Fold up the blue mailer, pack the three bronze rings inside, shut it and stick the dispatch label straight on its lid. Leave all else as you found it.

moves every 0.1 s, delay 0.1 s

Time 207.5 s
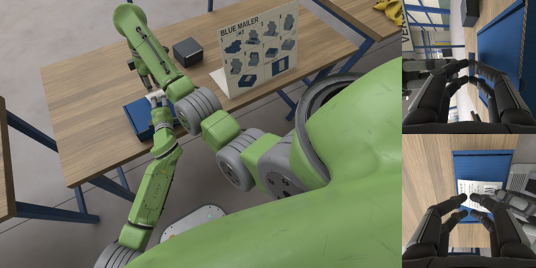C562 R454642378500600500551501414004t518490646i518510646m482510646r482490647e499600318 L462649363478529593507596472000t519505646i518493647m482494646r482506646e454633231

R501503499 L501502499
R501511499500501500500 L501508498
R501519499 L502513498
R501524500 L502514497
R501527499 L501512497
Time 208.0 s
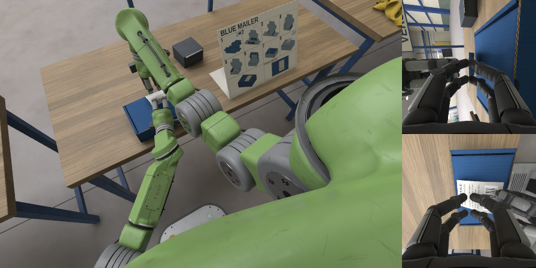C562 R454646378500600500550500413004t518490646i518510646m482510646r482490647e500603318 L462652363478529593507596472000t519505646i518493647m482494646r482506646e454634231

R501527499 L501508498
R500525498 L500504499
R500520499
R500516499
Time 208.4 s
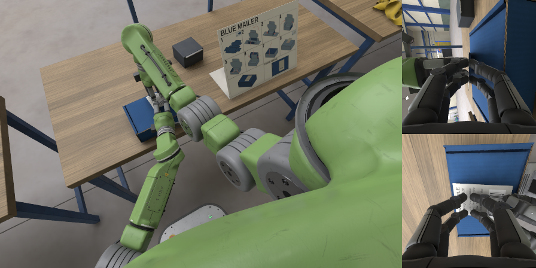C562 R454659378500600500550500413004t518490646i518510646m482510646r482490647e501609317 L463656363478529593507596472000t519505646i518493647m482494646r482506646e454634230

R501512499
R501509499
R501508498
R501508498m500501501 Li500512494r500492496
